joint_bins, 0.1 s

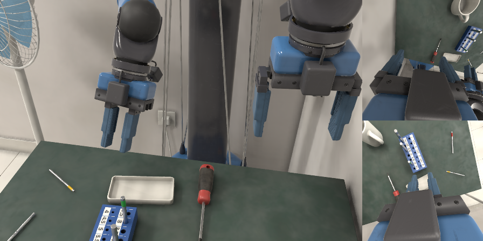R joints -13 1 99 -16 -77 28, 529 -177 173, 43 -18 -89, -27 -96 7, 27. L joints -11 37 74 0 -111 11, 629 111 303, 0 0 -100, 0 -100 0, 94. Torso joints 832. Camera 1050 -17 617, -80 -6 -60, -8 100 0

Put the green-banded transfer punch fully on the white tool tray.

120 130 117 112 140 151 75 128 128 128 128 128 128 255 128
